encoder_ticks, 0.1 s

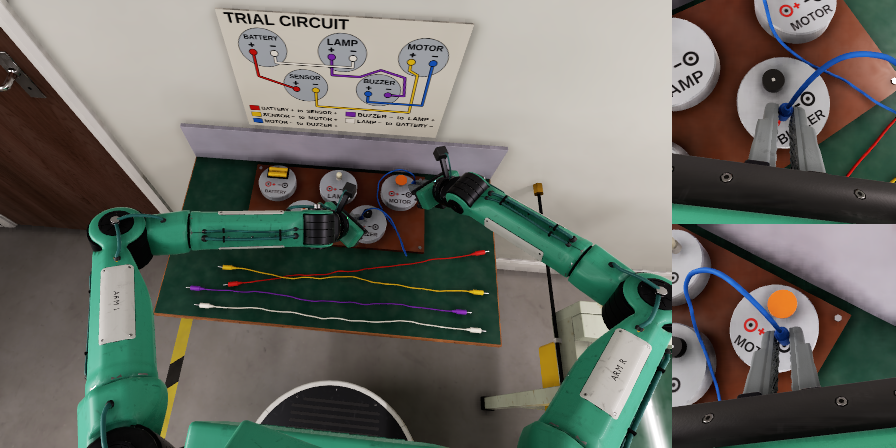R joints 80 41 -98 88 73 -35 14, 736 -160 91, 49 42 -76, 64 -76 0, 11. L joints 77 27 -99 103 44 -50 51, 625 -21 84, 49 -41 -77, -65 -76 0, 11. Torso joints 580. Camera 167 -13 1047, 42 5 -91, 10 -100 -1
2953,2520,934,3053,2878,1646,2208,11,2925,2358,925,3217,2554,1484,2633,11,580

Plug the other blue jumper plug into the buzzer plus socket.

2952,2520,935,3055,2869,1648,2218,0,2922,2358,927,3217,2546,1484,2637,0,580
